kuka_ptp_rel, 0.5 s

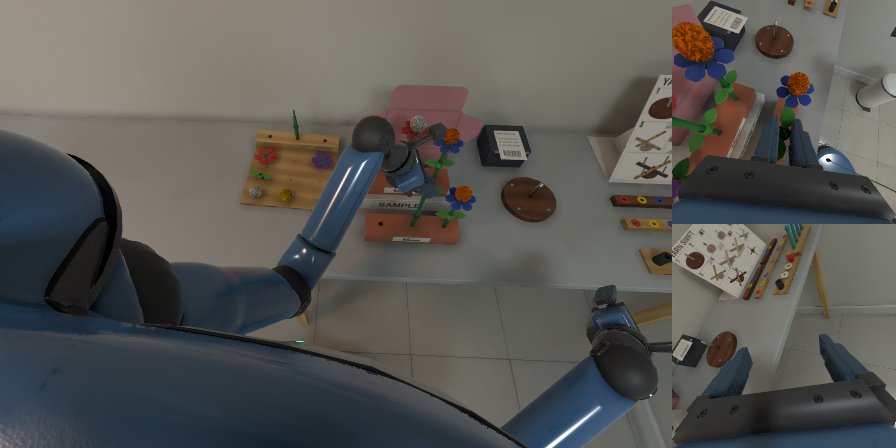R joints 30 -15 128 0 -58 -158, 454 -431 962, 71 -41 -57, -65 -70 -30, 94. L joints -12 18 109 29 -96 143, 565 -2 1015, 32 -56 -76, -87 -49 0, 19. Torso joints 695. Base. Camera 91 26 1604, 45 19 -87, 39 -92 0

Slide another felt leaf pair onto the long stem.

L: PTP_REL {A1 -0.05, A2 -4.67, A3 -7.74, A4 -0.06, A5 10.90, A6 -5.93}
L: GRIP(15.5)
